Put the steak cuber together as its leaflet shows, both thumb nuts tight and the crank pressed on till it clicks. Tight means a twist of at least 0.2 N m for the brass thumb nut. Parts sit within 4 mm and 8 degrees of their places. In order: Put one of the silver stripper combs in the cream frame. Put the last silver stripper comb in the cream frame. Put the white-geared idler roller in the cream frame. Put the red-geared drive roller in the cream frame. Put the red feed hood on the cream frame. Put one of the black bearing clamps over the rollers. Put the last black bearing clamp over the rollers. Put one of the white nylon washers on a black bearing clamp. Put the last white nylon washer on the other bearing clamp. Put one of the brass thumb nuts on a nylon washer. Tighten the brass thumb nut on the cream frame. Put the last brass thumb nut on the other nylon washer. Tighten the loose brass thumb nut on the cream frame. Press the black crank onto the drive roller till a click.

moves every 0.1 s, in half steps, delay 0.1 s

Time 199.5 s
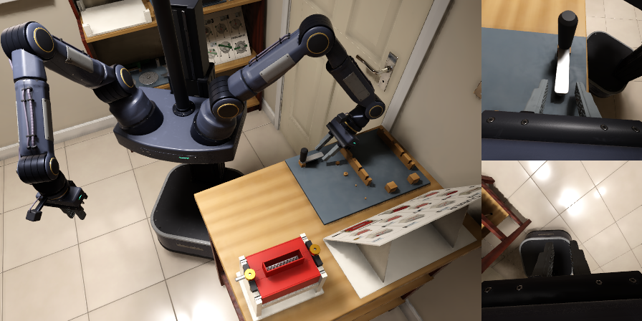C552 R377715376500600500401500517023e368614441 L567733442437574476464500593040e553631467

hold
hold
L498498502
L498498502500500500460
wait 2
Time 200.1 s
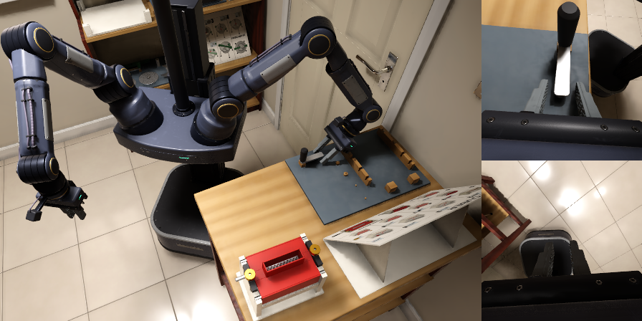C552 R377715376500600500401500517023e368614441 L566735442438575476465500593040e553632467

hold
hold
hold
hold
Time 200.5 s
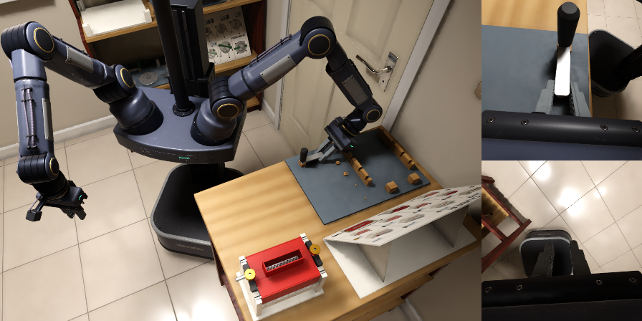C552 R377715376500600500401500517023e368614441 L566735442438575476465500593021e553632467

hold
L498468502
L496440498
L478430478503500492500
L457442456506500483500
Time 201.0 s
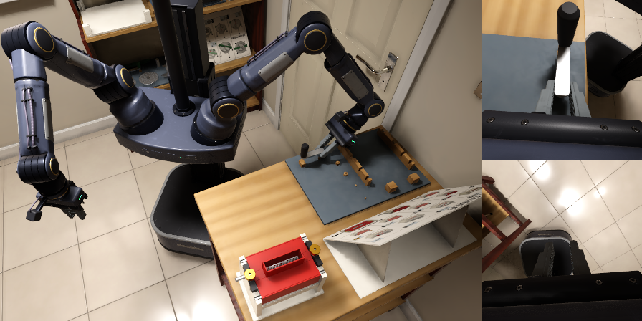C552 R377715376500600500401500517023e368614441 L565728441439575476464500593021e550628466

L443462437510500477500
L434482428511500473500
L430494423511500469500
L430496421511500467500
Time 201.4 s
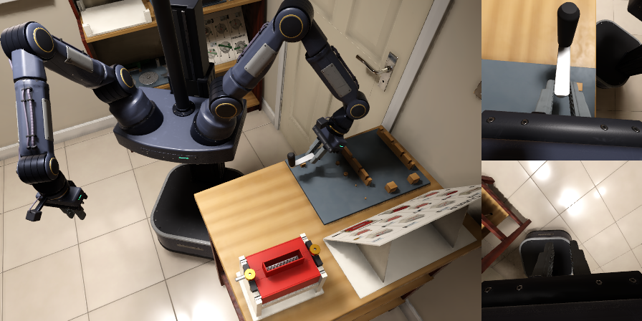C552 R377715376500600500401500517023e368614441 L553721427454587483464499593021e534614460

L432496423511500467500
L432496425513500467500
L432496425513500467500
L430496423513500467500
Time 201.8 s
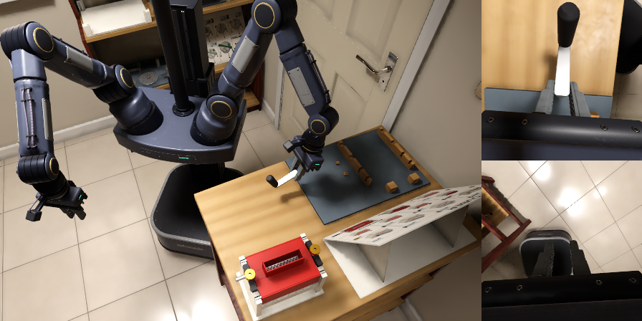C552 R377715376500600500401500517023e368614441 L538721410477597492465500594021e521606458

L430496423513500467500
L432496425513500467500
L434494422511500467500
L434494420511498467500e537544408
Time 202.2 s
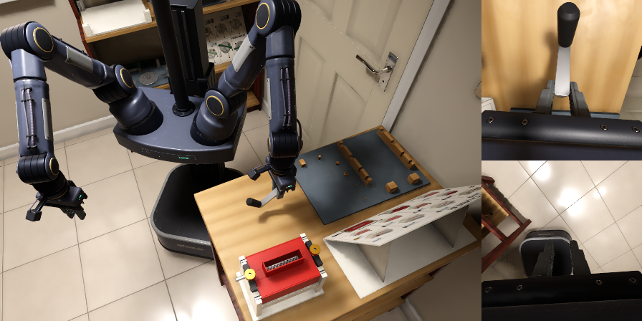C552 R377715376500600500401500517023e368614441 L523721393502600502466499594021e523608452

L434492422511498467500e523552389
L432492423510500465500
L432492425510500465500
L430492425512500465500
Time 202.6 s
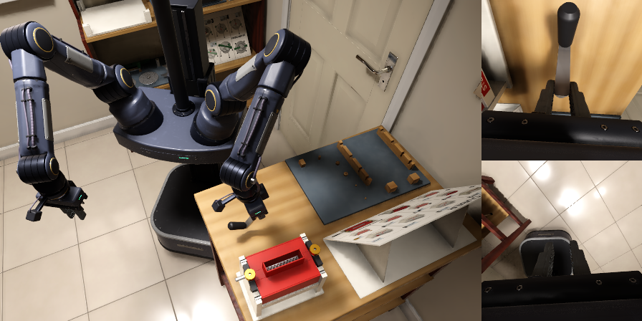C552 R377715376500600500401500517023e368614441 L509719376528596510466500594021e527618430

L430492423513500467500
L430492421513500467500
L434490420511500467500
L438490422511502469500e395576416
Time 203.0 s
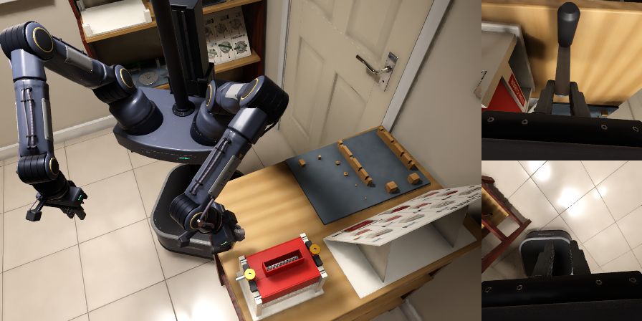C552 R377715376500600500401500517023e368614442 L494718359551584519465500594021e513632404

L445492419509502471500e386578429
L455492412509500473500e366576445
L481492411506500479500e380572462
L509494415503502488500
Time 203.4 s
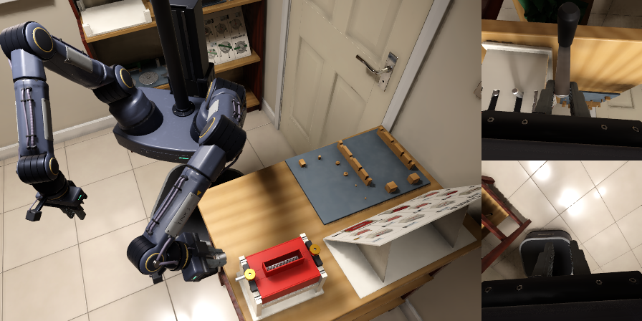C552 R377715376500600500401500517023e368614442 L483716340567570525465500594021e488647389

L531496426501502494500
L537498446
L529498469
hold
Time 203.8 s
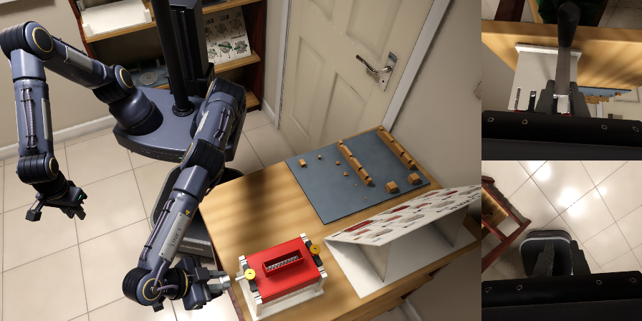C552 R377715376500600500401500517023e368614442 L487716327570567526465500594021e475663384

hold
hold
L502498502500500500500
hold
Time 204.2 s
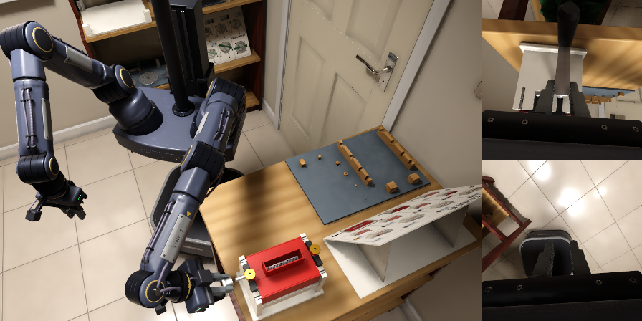C552 R377715376500600500401500517023e368614442 L489716325570567525466500594021e474665384

L505498506
L509498507
L511498507
L511498507
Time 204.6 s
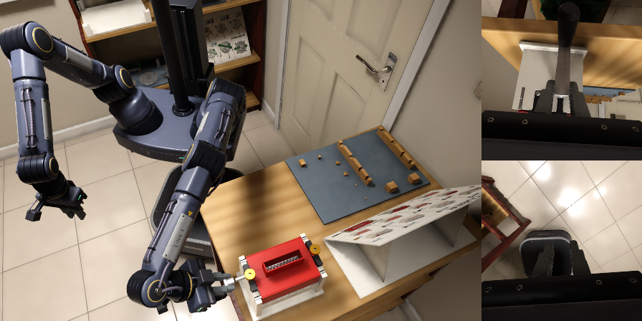C552 R377715376500600500401500517023e368614442 L490716326570567526466500594021e475664384

L511498507
L511498507
L511498507
L511498507
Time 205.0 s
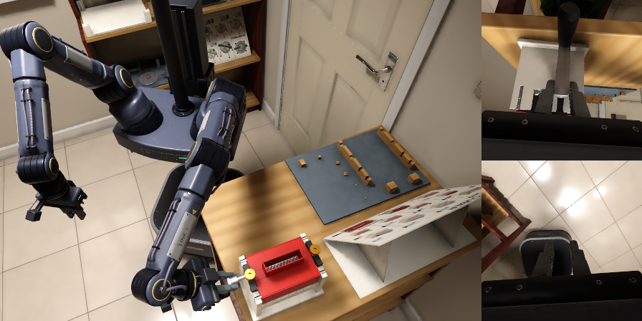C552 R377715376500600500401500517023e368614442 L492716326570567526466500594021e478662384

L511498507
L511498507
L509498507
hold
